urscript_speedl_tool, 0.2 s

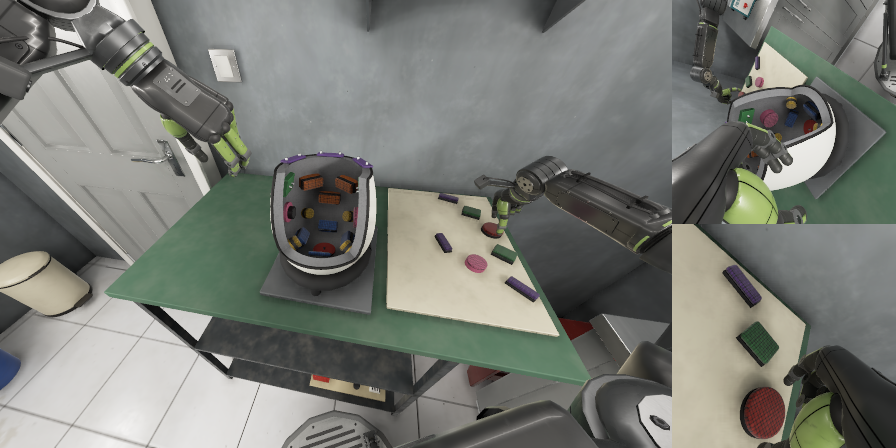R 481 451 496, 13 98 -13, 33 8 94, 45, tips 15 6 125, 15 88 125, 6 44 74, -10 40 66, -21 39 59. L -201 181 353, -12 91 40, -95 -22 23, 43, tips 15 -18 124, 24 -76 125, 6 -76 125, -10 -40 66, -21 -39 59. Base. Camera 502, 0 68 73, 100 0 0

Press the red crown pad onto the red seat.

speedl(in_tool([0.010, 0.004, 0.057, -0.05, -0.03, 0.01]), a=5) # right
rq_move(137) # right
set_thumb([0.000, 0.000, 0.000]) # right
set_index([0.000, 0.000, 0.000]) # right
set_middle([0.000, 0.000, 0.000]) # right
set_ring([0.000, 0.000, 0.000]) # right
set_little([0.000, 0.000, 0.000]) # right
speedl(in_tool([0.000, 0.000, 0.000, 0.00, 0.00, 0.00]), a=5) # left
rq_move(139) # left
set_thumb([0.000, 0.000, 0.000]) # left
set_index([0.000, 0.000, 0.000]) # left
set_middle([0.000, 0.000, 0.000]) # left
set_ring([0.000, 0.000, 0.000]) # left
set_little([0.000, 0.000, 0.000]) # left
set_base([0.000, 0.000, 0.00])
